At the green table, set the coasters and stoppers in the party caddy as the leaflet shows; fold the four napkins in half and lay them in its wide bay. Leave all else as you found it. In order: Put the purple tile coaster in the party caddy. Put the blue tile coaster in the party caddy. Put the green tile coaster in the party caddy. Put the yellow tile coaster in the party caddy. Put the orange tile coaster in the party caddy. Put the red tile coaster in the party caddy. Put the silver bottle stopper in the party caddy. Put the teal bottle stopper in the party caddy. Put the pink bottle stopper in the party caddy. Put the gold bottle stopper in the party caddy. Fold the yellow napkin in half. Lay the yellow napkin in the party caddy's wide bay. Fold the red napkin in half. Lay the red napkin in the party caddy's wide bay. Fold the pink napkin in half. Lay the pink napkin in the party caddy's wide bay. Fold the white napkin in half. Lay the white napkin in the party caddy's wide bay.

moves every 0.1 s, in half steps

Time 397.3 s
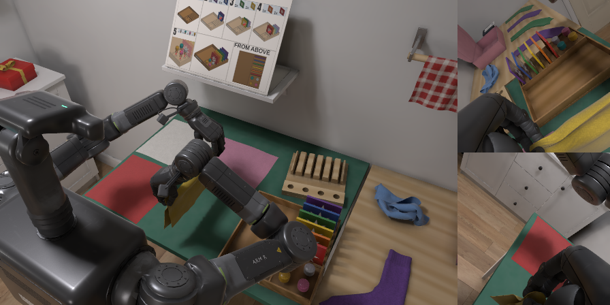C543 R452695412503600498414503551000t516544622i521557625m504555624r487552622l472554609e529683365 L479694459502600499413503549000t516457622i521442625m503442625r488447622l472445609e389674455

L499498497
hold
B500498497
B501488485
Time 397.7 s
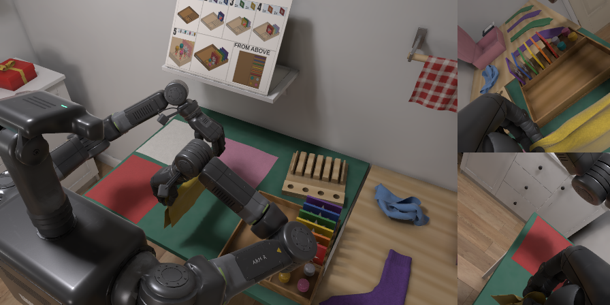C543 R452695412503600498414503551000t516544622i521557625m504555624r487552622l472554609e529683365 L479694459503600499413503549000t516457622i521442625m503442625r488447622l472445609e389674455

B502474467
B502461450
B502453441
B502451438
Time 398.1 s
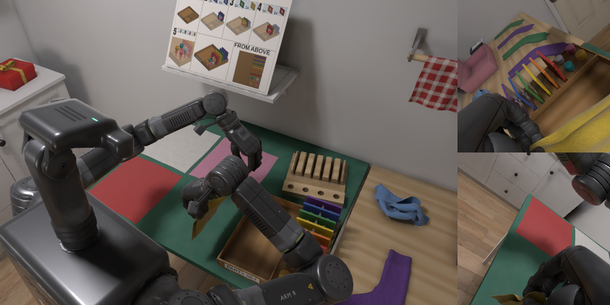C543 R477695397502600498423503563000t516544622i521557625m504555624r487552622l472554609e544683343 L511694439502600498421503562000t516457622i521442625m503442625r488447622l472445609e417674451

B503456444
B502467458
B501481476
hold
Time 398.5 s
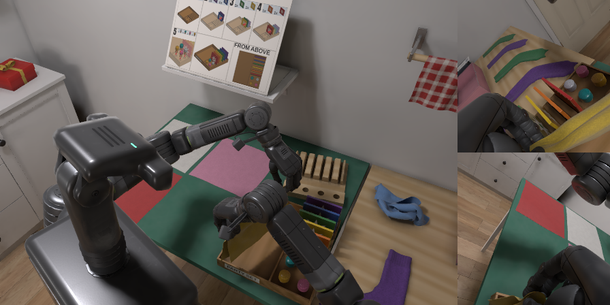C543 R494695384502600498430503571000t516544622i521557625m504555624r487552622l472554609e555683321 L532694422502600499428502570000t516457622i521442625m503442625r488447622l472445609e442674443

hold
hold
hold
hold
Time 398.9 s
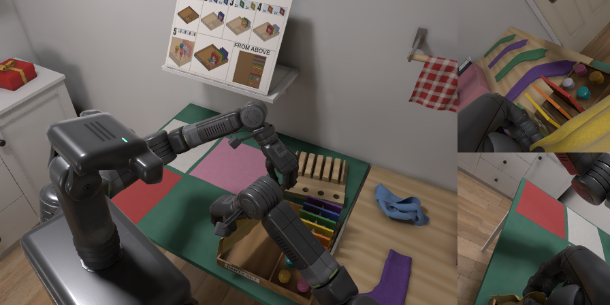C543 R492695385503600498430504571000t516544622i521557625m504555624r487552622l472554609e555683321 L530694424502600498428503570000t516457622i521442625m503442625r488447622l472445609e442674443

hold
hold
hold
hold
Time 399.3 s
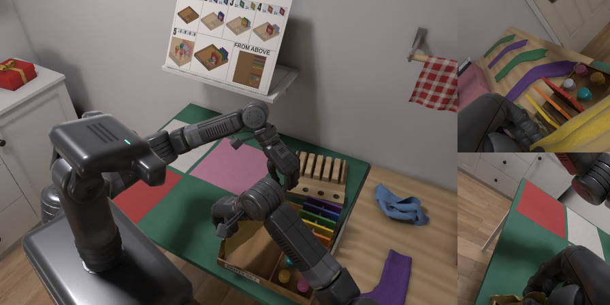C543 R492695385502600498430503571000t516544622i521557625m504555624r487552622l472554609e555683320 L530694423502600498428503570000t516457622i521442625m503442625r488447622l472445609e442674443

hold
R503498499500498500500 L501498498500498500500
R507498499500496500500 L502498501
R512500497500494500500 L505500504499494497500
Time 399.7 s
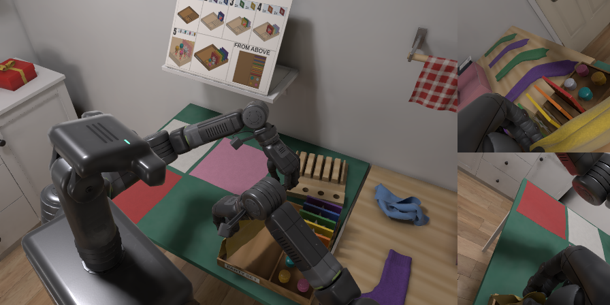C543 R493695385502600498428503570000t516544622i521557625m504555624r487552622l472554609e555683320 L531694424502600498427503569000t516457622i521442625m503442625r488447622l472445609e443674443

R517500497500492500500 L507500508499492497500
R525500498500488500500 L510500511499488497500
R531500499498486499500 L514500513497486496500
R536502499499484497500 L515500516497486496500
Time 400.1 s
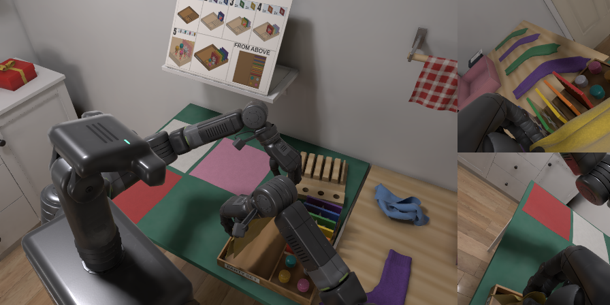C543 R499695385503600497423504563000t516544622i521557625m504555624r487552622l472554609e556683318 L534695426505600497422506562000t516457622i521442625m503442625r488447622l472445609e442674443

R536502499499484497500 L515500516497484496500
R534500498500484500500 L516500514497484496500
R534500498500484500500 L514502513497486496500
R532502497499486497500 L514502513498488495500
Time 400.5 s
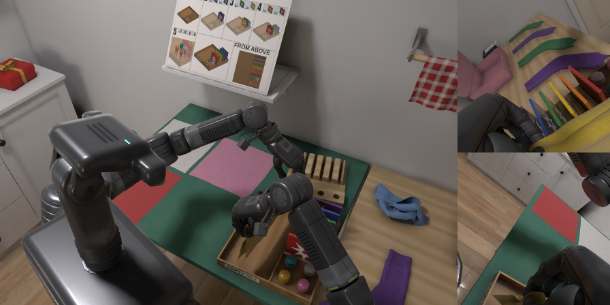C543 R507696385504600498416505554000t516544622i521557625m504555624r487552622l472554609e557682315 L537695430507600495416509553000t516457622i521442625m503442625r488447622l472445609e442675443

R530504497499488497500 L513504510500488496500
R526506497498490499500 L512506508499490497500
R525510494498492499500 L512508503499492497500
R521514492 L512512499499496497500
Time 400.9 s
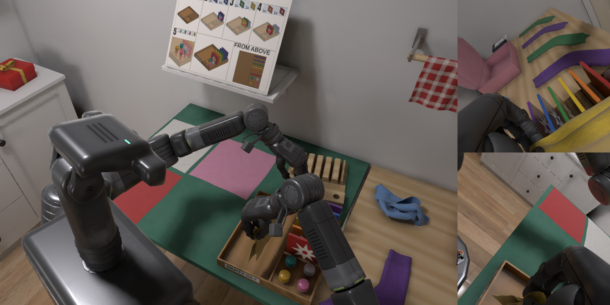C543 R512698384505600497412506548000t516544622i521557625m504555624r487552622l472554609e558682313 L540697431510599495413511547000t516457622i521442625m503442625r488447622l472445609e443676442

R518516491501498498500 L510514493499498497500
R516516490 L508516493499500497500
R514516489 L508516493499500497500
R513514491499500497500 L507514494499500497500
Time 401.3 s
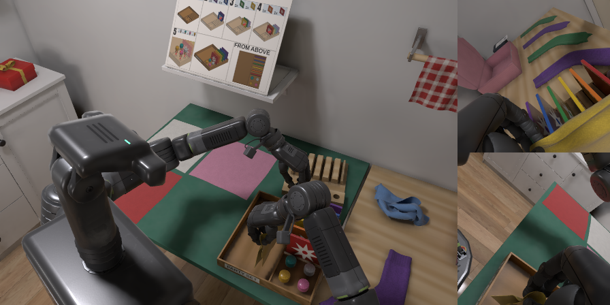C543 R516702382506600497412506547000t516544622i521557625m504555624r487552622l472554609e558683309 L542701430511599494413513547000t516457622i521442625m503442625r488447622l472445609e443678441

R510510493 L507510494
R506506496 L504504497499500497500
R502504496 L501502498
hold
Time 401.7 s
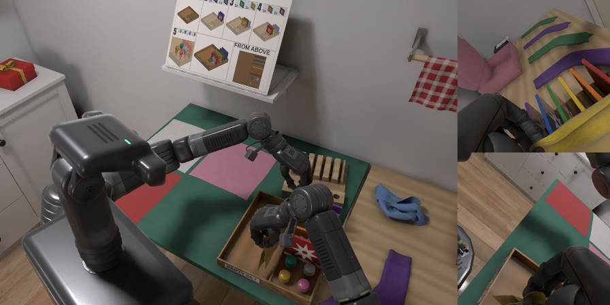C543 R518703382507600497412507547000t516544622i521557625m504555624r487552622l472554609e558684308 L543703430513599493413514547000t516457622i521442625m503442625r488447622l472445609e444680440

hold
hold
hold
hold
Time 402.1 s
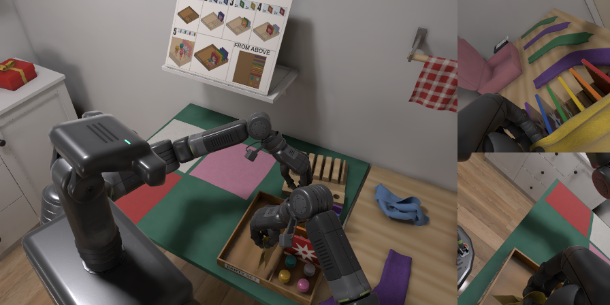C543 R518703382507600497412507547000t516544622i521557625m504555624r487552622l472554609e558684308 L543703430513599494413514547000t516457622i521442625m503442625r488447622l472445609e444680440

hold
hold
hold
hold
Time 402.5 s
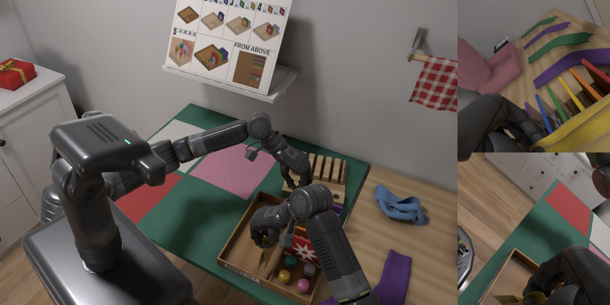C543 R517703382507600497412507547000t516544622i521557625m504555624r487552622l472554609e558684308 L543703430513599494413514547000t516457622i521442625m503442625r488447622l472445609e444680440

hold
R500500500 L500500500
R502502501 L500502500498500499500
R504506502 L502506501497500496500
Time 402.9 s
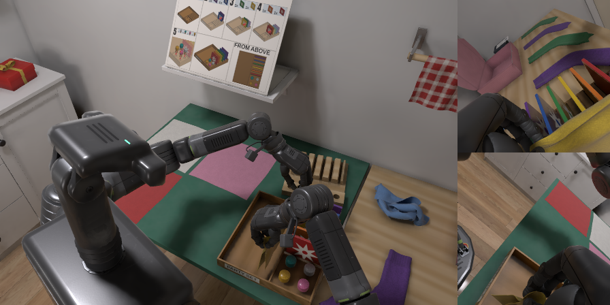C543 R518704382507600497412507547000t516544622i521557625m504555624r487552622l472554609e558684308 L544703430513599493413515547000t516457622i521442625m503442625r488447622l472445609e444680440

R506510501 L503508504
R508512502 L502512505498500495500
R508512502499500497500 L503512504498500495500
R508512502 L503512504498498495500
